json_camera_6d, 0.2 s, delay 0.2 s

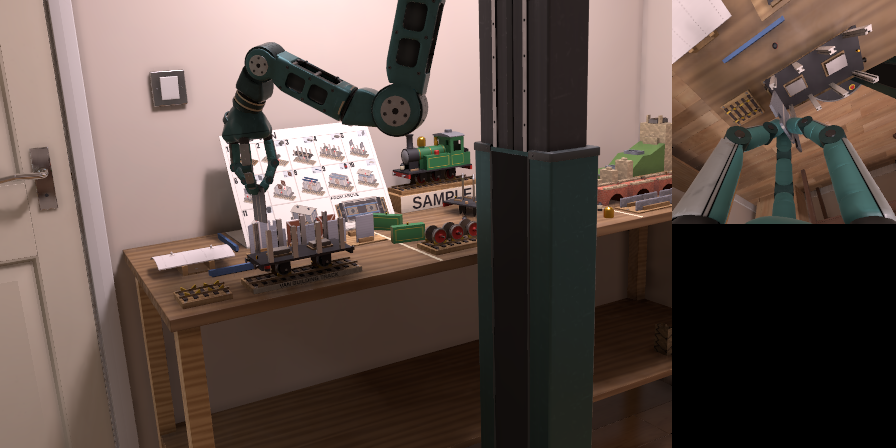R -159 -73 1336, 12 98 17, 81 0 -58, 2, tips 0 -8 153, 10 6 153, -7 4 152. Base. Camera 436, -7 -97 -24
{"arm": {"position": [-0.159, -0.073, 1.336], "rotation": [0.568, -0.205, 0.797, 0.815, 0.004, -0.580], "gripper": 0.002, "thumb": [0.000, -0.008, 0.153], "index": [0.010, 0.006, 0.153], "middle": [-0.007, 0.004, 0.152]}, "base": [0.000, 0.000, 0.000]}

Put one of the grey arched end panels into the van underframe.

{"arm": {"position": [-0.161, -0.069, 1.336], "rotation": [0.554, -0.256, 0.793, 0.822, 0.014, -0.570], "gripper": 0.000, "thumb": [0.000, -0.004, 0.151], "index": [0.005, 0.003, 0.150], "middle": [-0.004, 0.002, 0.151]}, "base": [0.000, 0.000, 0.000]}
